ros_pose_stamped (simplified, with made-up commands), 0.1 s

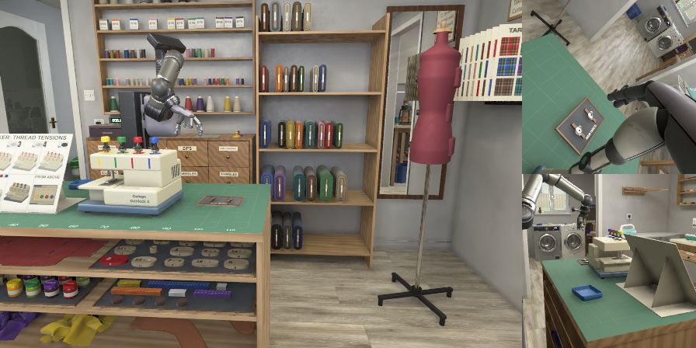R 327 -519 260, 0 0 -100, 100 0 0, 81, tips 13 -10 103, 20 88 104, 5 89 105, -8 33 55. Base. Camera 722 -1871 388, -7 98 -21, 100 8 0
pose: {position: {x: 0.3268, y: -0.5193, z: 0.2603}, orientation: {x: -0.708, y: -0.706, z: -0.001, w: 0.001}}
gripper: {position: 0.0806}
thumb: {thumb_x: 0.0126, thumb_y: -0.0104, thumb_z: 0.1033}
index: {index_x: 0.0199, index_y: 0.0884, index_z: 0.1045}
middle: {middle_x: 0.0052, middle_y: 0.0894, middle_z: 0.1053}
ring: {ring_x: -0.0085, ring_y: 0.0333, ring_z: 0.0553}
base: {forward: 0.0000, left: 0.0000, turn_left: 0.000}

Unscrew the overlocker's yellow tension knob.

pose: {position: {x: 0.2991, y: -0.5357, z: 0.2777}, orientation: {x: -0.761, y: -0.648, z: -0.001, w: 0.001}}
gripper: {position: 0.0621}
thumb: {thumb_x: 0.0127, thumb_y: 0.0021, thumb_z: 0.1044}
index: {index_x: 0.0199, index_y: 0.0736, index_z: 0.1051}
middle: {middle_x: 0.0052, middle_y: 0.0768, middle_z: 0.1053}
ring: {ring_x: -0.0085, ring_y: 0.0334, ring_z: 0.0552}
base: {forward: -0.0001, left: 0.0000, turn_left: 0.000}
